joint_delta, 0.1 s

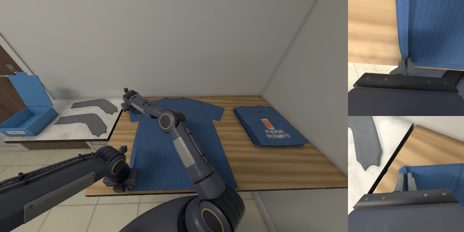R joints -15 73 18 30 -46 50 18, 786 15 18, 60 14 -79, 22 -98 0, 9. L joints -39 10 0 129 -19 55 31, 269 81 14, 0 0 -100, -35 -94 0, 5. Torso joints 340. Base. Head -22 42. Camera 49 -31 560, 68 -28 -68, -38 -93 0

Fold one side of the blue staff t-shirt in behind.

R504500499502500496498495 L495506503501499496509501 B500500500
